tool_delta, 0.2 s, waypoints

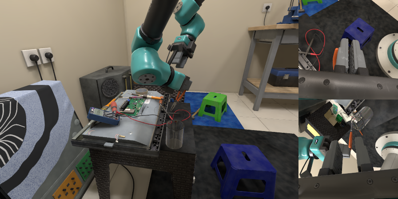R 121 112 637, -39 80 -47, 63 60 49, 26. L 131 167 511, 75 44 49, 51 7 -86, 5. Camera 413, -1 40 92, 100 2 0

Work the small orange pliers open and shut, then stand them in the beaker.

R504503497 L482507494499508487495
